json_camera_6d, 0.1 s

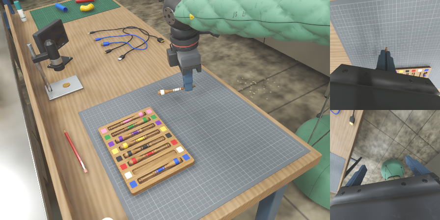R 148 -506 976, 9 75 66, 27 -66 70, 110. L 62 -67 733, 11 74 67, 19 64 -74, 2. Camera 501, -9 -75 -66
{"right": {"position": [0.148, -0.506, 0.976], "rotation": [-0.957, -0.115, 0.266, 0.274, -0.656, 0.703], "gripper": 0.110}, "left": {"position": [0.062, -0.067, 0.733], "rotation": [0.975, -0.210, 0.068, 0.191, 0.643, -0.742], "gripper": 0.002}}

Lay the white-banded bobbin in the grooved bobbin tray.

{"right": {"position": [0.147, -0.506, 0.977], "rotation": [-0.957, -0.115, 0.265, 0.274, -0.655, 0.704], "gripper": 0.110}, "left": {"position": [0.041, -0.021, 0.687], "rotation": [0.949, -0.280, 0.142, 0.291, 0.614, -0.734], "gripper": 0.000}}
